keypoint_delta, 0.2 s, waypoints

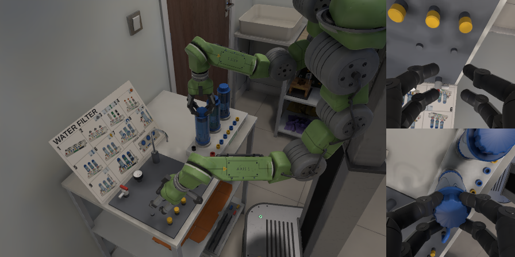R -5 703 903, 0 100 0, 100 0 -1, 18, tips 20 -16 146, 18 18 146, -18 17 146, -18 -16 146. L -151 806 566, -54 82 20, -35 0 -94, 28, tips 18 22 147, 18 -22 147, -18 -22 147, -18 22 147. Base. Camera 912, -4 66 75, 100 5 0

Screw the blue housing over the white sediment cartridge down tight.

R500500499518499512482499490t498532480i500455470m500454468r500543470 L500500500499500496502500504t500500500i500500500m500500500r500500500 B500500500
